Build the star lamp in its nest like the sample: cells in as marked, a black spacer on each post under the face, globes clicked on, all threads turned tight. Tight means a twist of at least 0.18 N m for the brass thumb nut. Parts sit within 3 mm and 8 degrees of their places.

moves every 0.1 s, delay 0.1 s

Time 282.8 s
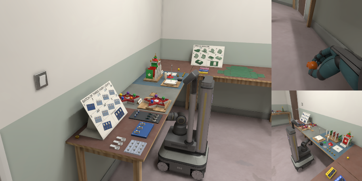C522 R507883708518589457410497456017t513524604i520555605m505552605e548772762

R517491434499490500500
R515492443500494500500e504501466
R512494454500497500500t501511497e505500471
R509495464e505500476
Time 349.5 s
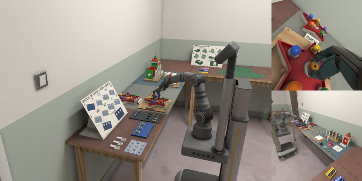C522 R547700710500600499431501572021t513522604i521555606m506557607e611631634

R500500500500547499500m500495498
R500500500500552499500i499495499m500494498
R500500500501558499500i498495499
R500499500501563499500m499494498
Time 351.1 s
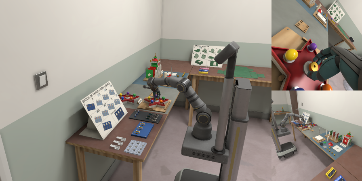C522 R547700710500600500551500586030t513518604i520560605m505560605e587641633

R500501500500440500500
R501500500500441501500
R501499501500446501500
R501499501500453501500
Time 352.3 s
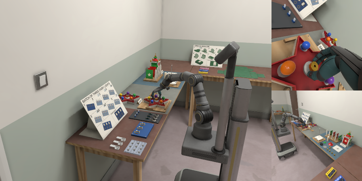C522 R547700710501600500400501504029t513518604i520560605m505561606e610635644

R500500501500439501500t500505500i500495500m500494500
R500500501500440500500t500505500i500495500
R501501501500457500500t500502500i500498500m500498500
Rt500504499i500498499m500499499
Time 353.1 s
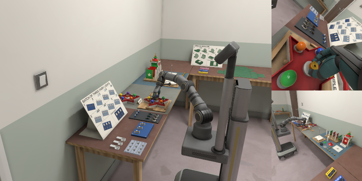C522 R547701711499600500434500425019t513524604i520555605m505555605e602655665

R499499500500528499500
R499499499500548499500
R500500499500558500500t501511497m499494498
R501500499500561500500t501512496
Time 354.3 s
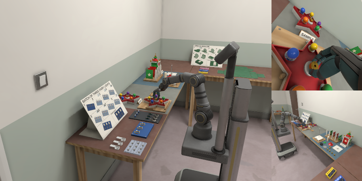C522 R547701710500600499444501583018t512525604i520555605m505556605e610630631

R499500500501550499500
R499500501501556499500
R499499501501559498500
R499499501501561498500
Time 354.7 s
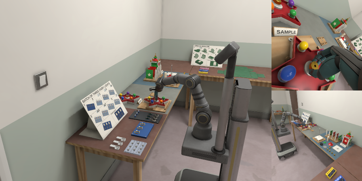C522 R547701710499600499506501600018t512525604i520555605m505556605e602632629

R500499501501561499500
R500500500501561499500
R500500500501561500500
R500500500500552500500t501509498i499496499m500496499
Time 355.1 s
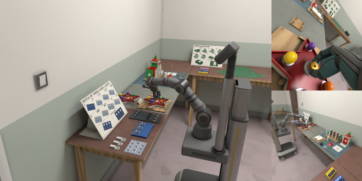C522 R546701710500600500576500565018t512524604i520554605m505555605e585643634

R500500500500531500500t500502500i500499500m500499500
R500499500499503500500t500499500i500501500m500501500
R500499500499474500500t500499500i500502500m500501500e515474483
R500499499500453500500t501498500i500502500m500502500
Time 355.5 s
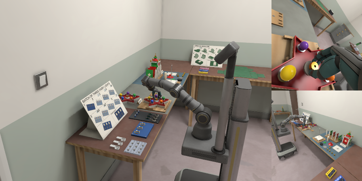C522 R546701711500600500592500539021t512523605i520556606m505557605e577655642

R500500499500442500500t500498500i500503500m500503500
R501500499500439500500t500497500i500503500
R500500499500439500500
R500499499500439500500
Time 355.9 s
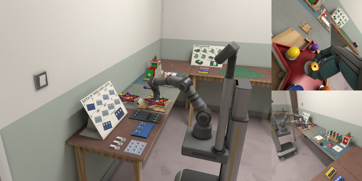C522 R547701710500600499542500591026t512520605i520559605m505559605e590639632

R500499499500440500500i500501500
R501499500500444501500
R501499501500450501500
R501499502500455501500
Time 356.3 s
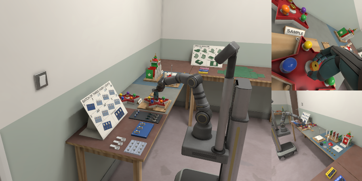C522 R547701710501600499468501595028t512519605i520560605m505560605e605631629

R500499502500458500500
R500500502500458500500
R500500502500453501500
R499500502499447501500
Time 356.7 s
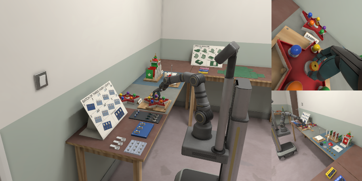C522 R547701710501600500423501563028t512519605i520560605m505560605e610631633

R499499501499442501500
R499499501499440501500
R500500501500439501500
R500500501500438500500t500505500i500495500m500495500
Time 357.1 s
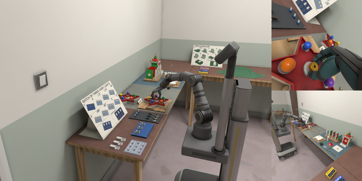C522 R547700710501600500400501494028t512519605i520560605m505560605e610636646

R500501501499438500500t500506500i500494500
R500501501499448500500t500502500i500499500m500499500
R500501500499469500500t501506499i500498499m500498499
R501501499t501510497i499495498m500496498
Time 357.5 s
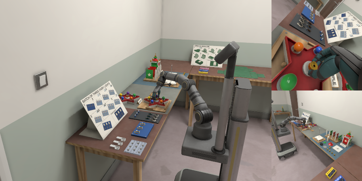C522 R547700711500600500430500429022t513522605i520557606m505556606e603652663

R501500499500497499500t501515495i499492498m500493497
hold
R500500500500500500500t502514496i499492498m500493498
R500499499500502500500i499491498
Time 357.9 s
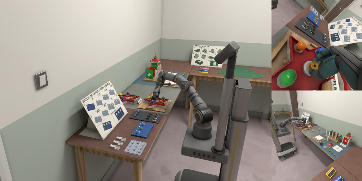C522 R547701711500600500434500425018t512525604i520556605m505555605e601656666

R500499499500519500500
R500499499500540500500i499492498
R500499499501556500500
R500499499501562500500
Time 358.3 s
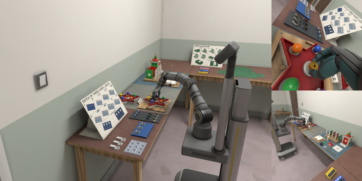C522 R547701711500600500414500449018t512525604i520555605m505554605e605649661

R500499499500564500500
R501499499500564500500
R501500499500561500500
R500500499501557500500
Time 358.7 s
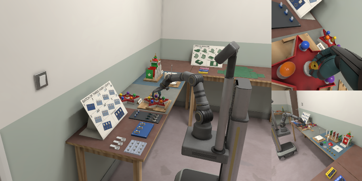C522 R547701710501600499404501528017t511525604i520555605m505554605e611634643

R500500499501551500500
R499499499501546501500
R499499500501544501500t504514496
R499499500500545500500
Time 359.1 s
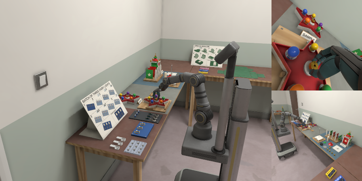C522 R547701710500600499441501581017t511525604i520556605m505555605e610630632

R499500500500550500500
R499500500501556500500
R498499501501561499500
R498499501501563499500
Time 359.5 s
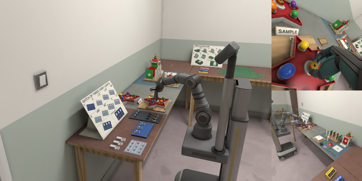C522 R547701710499600499503501600017t512525604i520556605m505555605e603632629

R499499501501563499500
R499499500501563499500t504513496
R499499501501562499500
R499499501500561500500t503511497i499493498m500495498
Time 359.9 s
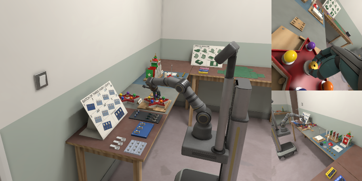C522 R547701710500600500575500566018t512525604i520556605m505554605e585642634

R499500500500544500500t501505499i499497499m500498499
Rt499500500i500501500m500501500
R500499500500490499500t500499500m500501500
R500499500500464500500t500498500i500502500m500502500
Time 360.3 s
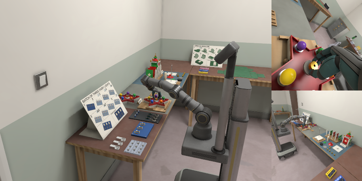C522 R546701710500600500597500525020t512524604i520557605m505556605e576658645

R501499499500446500500t501498500i500502500m500502500
R501499499500440500500t500497500i500504500m500503500e541451467
R500500499500438500500t500497500i500502500
R500500500500437500500
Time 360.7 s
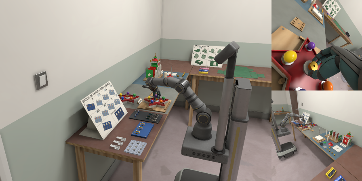C522 R547701710500600499560500580026t512521604i520560605m505558605e585643634

R500500499500438500500m500501500
R500500499500439501500
R500500500500443501500t501499500m500501500
R501500502501449501500
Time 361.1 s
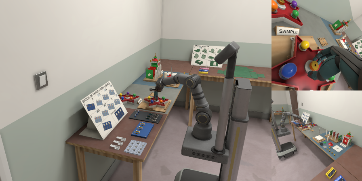C522 R546701710500600499483501599028t512519604i520560605m505560605e602632629

R501500502501455500500
R501500502500458500500
R500499501500456500500
R500499501500452500500
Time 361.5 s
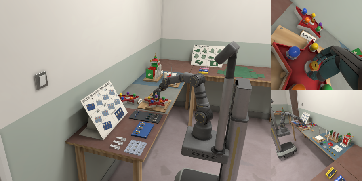C522 R547701710501600500431501573029t513519604i520560605m505560605e610631632

R499500501500446501500
R499500501499441501500
R499500501499438501500
R500500501500437500500t500501500
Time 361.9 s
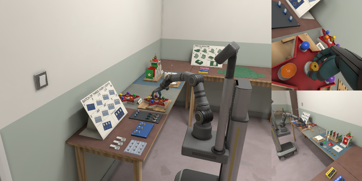C522 R547700710500600500401500511029t513519604i520560605m505560605e611634642

R500501501500437500500t500505500i500495500m500495500
R500501501499437500500
R501501501499452500500t500505500i500495500m500495500
R501501500500474500500t500503499i500499499m500499499
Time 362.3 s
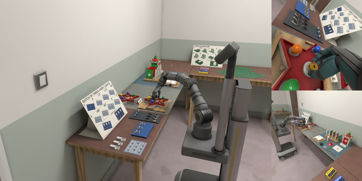C522 R547700711500600500424500435022t513522605i520556605m505556605e605648661

Rt500508498i499497499m500498499
Rt501513496i499494498m500495497
Rt501514495m500493497
R499500500500505499500t500509497i499495499m500495498
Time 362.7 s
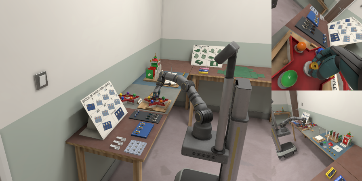C522 R547701711499600500434500425019t514524604i520555605m505556605e602655665

R499500500499524499500t499508498m500495499
R499500499500544499500
R500500499500557500500t500510498
R500500500500561500500
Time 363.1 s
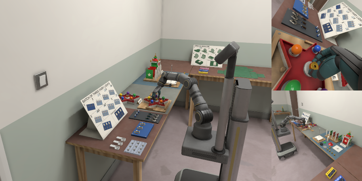C522 R547701710501600500411501454019t513523604i520554605m505555605e606648660

R500500500500561500500t501511497i500497499
R500500500501560500500t501512497i499496499m500494498
R500500500501558500500t502514496i499495499
R500500500501555500500t502514496m500493498
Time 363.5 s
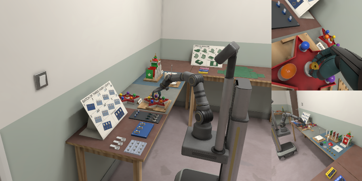C522 R547701710501600500405501531018t512524604i520554605m505556605e611634642

R500500500500549500500i499494498m500492497
R499500500500544500500
R499501500500542499500
R499501500500543499500
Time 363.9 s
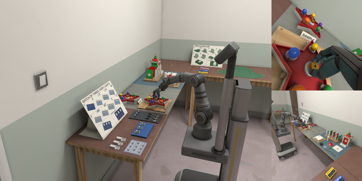C522 R547701710500600499442501581018t512525604i520555605m506556605e610631632

R500500501500549499500
R500500501501555499500
R500500501501559499500
R500500501501561498500
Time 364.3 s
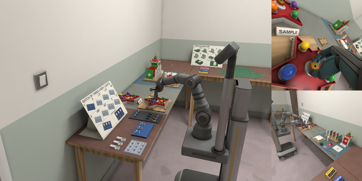C522 R546701710499600499502501600018t513525604i520555605m506556605e603632629

R500500501501561499500
R500500500501561499500t502512497i499495499m499493498
R500500500500561499500t502513496i499494499m499492497
R500500500500556499500t501510497i499496499m499494498
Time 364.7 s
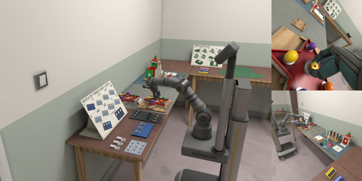C522 R546701710500600500573500568018t513525604i520555605m506556605e586642634

R500500499500535499500t500503499i500499499m500498499
R500500499500509500500t500499500i500501500m501501500
R500500499499479500500t500499500i500501500m501502500
R500499499499457500500t500498500i500502500m500502500
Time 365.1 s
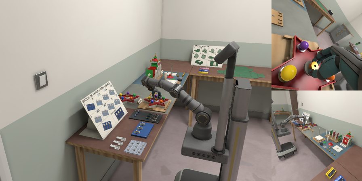C522 R546701711501600500593500537020t514523604i520556605m506557605e577655643

R501499499500444500500t499498500i500502500m500502500
R501499499500439501500t499498500i500502500m500502500
R500500499500439501500t500498500
R500500499500439500500t500498500
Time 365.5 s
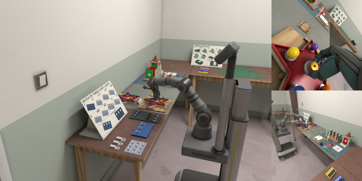C522 R546701710500600499546500589025t513521604i520558605m506559605e588640632

R500500500500440500500t500498500i500501500
R501500500500442500500
R501500501500449501500
R501499502500455501500
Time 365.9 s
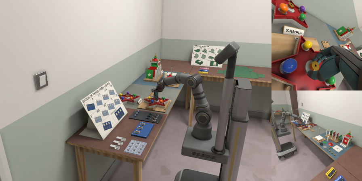C522 R547701710501600500471501596028t513519604i520559605m506560605e604631629

R500499502499458501500
R500499502499458500500t500499500
R500500502500454500500
R499500502500449501500
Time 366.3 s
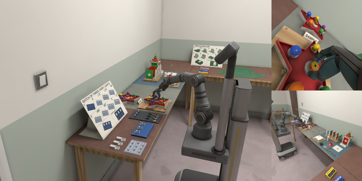C522 R547701710501600500425501566028t513519604i520560605m506560605e610631633

R499500501499443501500
R499499501499440501500
R500500501499438501500
R500500501499438501500t500503500i500497500m500497500
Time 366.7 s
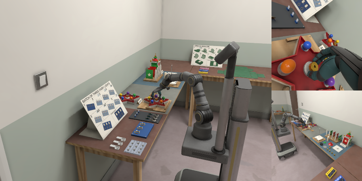C522 R547701710501600500400501498029t513519604i520560605m506560605e610636645

R500501501499439500500t500504500i500496500m500495500
R500501500499445500500t500504500i500496500
R500501500500464500500t500504500i500497500m500496500
R501500500500484500500t500502500i500499500m499499500
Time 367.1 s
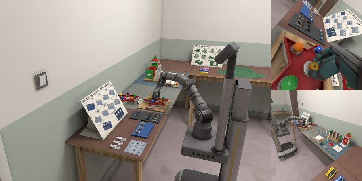C522 R546701711500600500428500430022t513522604i520556605m506556605e603651663

Rt500508498i499496499m499496498
Rt501513496i499493498m499494497
R500500500t501514496m500493497
R499499500500514500500t501514496i499492498m500492497
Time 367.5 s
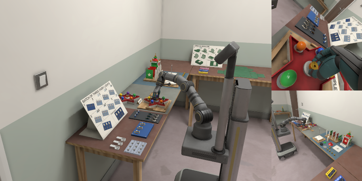C522 R547701711500600500434500425018t513524604i520555605m505555605e601656665

R499499500500536500500
R500499499500554500500t501511497i499493498m500494498
R501499499500561500500t501509498i499495499m500495499
R501499499500563500500t501510498
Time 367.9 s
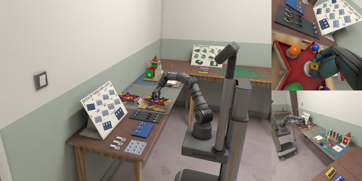C522 R546701711501600500407500464018t512524604i521555605m505554605e606645658

R501499499501563500500t501512497i498494499m500494498
R501500499501561500500t502514496i498493498m500493497
R500500500501558500500i498492498m500492497
R500500500500552500500
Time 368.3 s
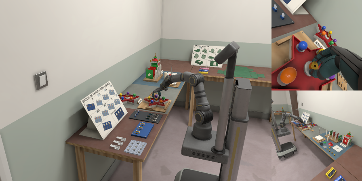C522 R547701710500600500410501543018t512525604i520555605m505555605e611633640

R500500500500546500500
R499500500500543500500
R499500500501544499500
R499500500501548499500
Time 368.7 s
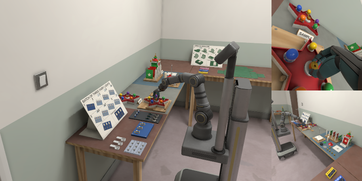C522 R547701710499600499451501587018t512525604i520556606m505555605e609631631

R499500500501555499500
R499499500501560499500
R499499501501562498500
R499499501500563498500
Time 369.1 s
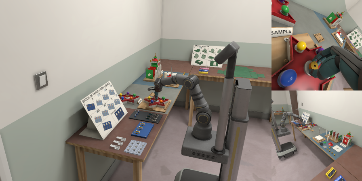C522 R547701710499600499520501598018t513525604i520556606m505555605e599633629

R499499501500563499500
R499499500501562499500
R499500500501560499500
R500500500500547499500t501506499i499496499m500497499
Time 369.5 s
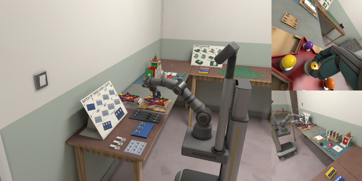C522 R546701711500600500585500552018t512524604i520555605m505554605e581647636

R500500500500525500500t501500500i500499500m500499500
R500499500500496500500t500499500i500501500m500501500
R500499500500468500500t500499500i500502500m500502500e515464475
R500499500499449500500t500498500i500503500m500502500
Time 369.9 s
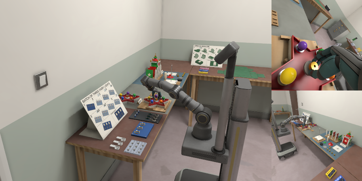C522 R546701711501600500595499531021t512522604i520556606m505556606e576658644

R500500499499440500500t500498500i500503500m500503500
R501500499500437500500t500497500i500503500
R501500499500436501500
R500500499500437501500m500501500
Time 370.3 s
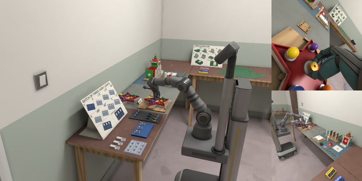C522 R547701711501600500546500589027t512520604i520559606m505559606e588640633

R500500499500439500500
R500499500500442500500
R500499501500448501500
R501499502500454501500m501501500
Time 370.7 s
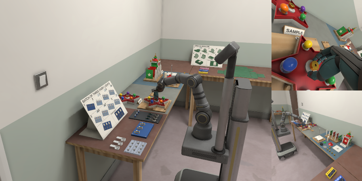C522 R547701710501600499470501595029t512519604i520560606m505560606e604631629

R501499502500457500500
R501500501500456500500
R500500501500453501500
R499499501500448501500
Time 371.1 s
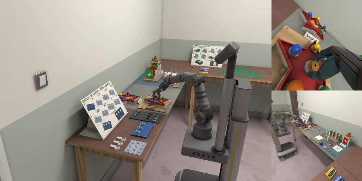C522 R547701710501600500423501564029t512519604i520560606m506560606e610631633

R499499501499442501500
R499499501499438500500
R499500501499437500500
R500501501500437500500t500505500i500494500m500494500
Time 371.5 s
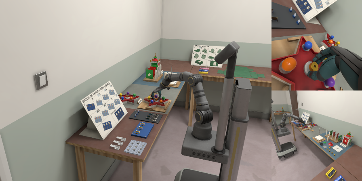C522 R547701710501600500400501494029t512519604i520560606m506561606e610636646

R500501501499437501500
R501501501499448500500t500505500
R501501500499470500500t501504499i500497499m500498499
Rt501510497i499495498m499496498
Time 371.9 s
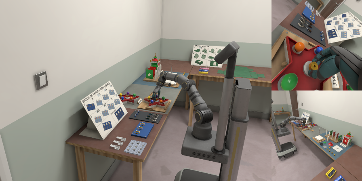C522 R547701711500600500430500428021t513522605i520556606m506556606e603652664

R500500499500498500500t501514496i499493497m499494497
Rt501511497i499494498m500495498
R500500500500502500500t501509498m500496499
R499499500500520500500
